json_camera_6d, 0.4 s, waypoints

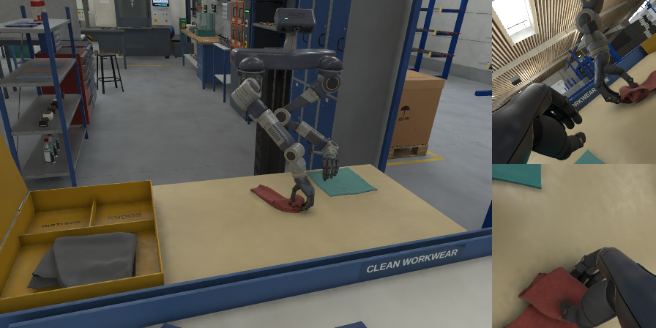R 225 166 1558, -37 80 47, 89 46 -9, 33, tips 15 25 123, 21 72 125, 4 75 125, -13 73 122, -28 75 109. L 371 61 1690, -18 90 -39, 11 41 90, 12, tips 15 -33 124, 21 -60 125, 4 -60 125, -13 -61 122, -28 -63 109. Base. Camera 809, 4 -91 -41
{"right": {"position": [0.225, 0.166, 1.558], "rotation": [0.285, -0.387, 0.877, 0.886, 0.456, -0.087], "gripper": 0.033, "thumb": [0.015, 0.025, 0.123], "index": [0.021, 0.072, 0.125], "middle": [0.004, 0.075, 0.125], "ring": [-0.013, 0.073, 0.122], "little": [-0.028, 0.075, 0.109]}, "left": {"position": [0.371, 0.061, 1.690], "rotation": [-0.977, -0.120, 0.176, 0.113, 0.411, 0.905], "gripper": 0.012, "thumb": [0.015, -0.033, 0.124], "index": [0.021, -0.060, 0.125], "middle": [0.004, -0.060, 0.125], "ring": [-0.013, -0.061, 0.122], "little": [-0.028, -0.063, 0.109]}, "base": [0.000, 0.000, 0.000]}

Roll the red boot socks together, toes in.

{"right": {"position": [0.221, 0.165, 1.559], "rotation": [0.285, -0.389, 0.876, 0.857, 0.513, -0.051], "gripper": 0.000, "thumb": [0.016, 0.043, 0.119], "index": [0.021, 0.060, 0.123], "middle": [0.004, 0.065, 0.124], "ring": [-0.013, 0.065, 0.122], "little": [-0.028, 0.067, 0.109]}, "left": {"position": [0.371, 0.061, 1.690], "rotation": [-0.977, -0.119, 0.177, 0.113, 0.411, 0.905], "gripper": 0.012, "thumb": [0.015, -0.033, 0.124], "index": [0.021, -0.060, 0.125], "middle": [0.004, -0.060, 0.125], "ring": [-0.013, -0.060, 0.122], "little": [-0.027, -0.063, 0.109]}, "base": [0.000, 0.000, 0.000]}
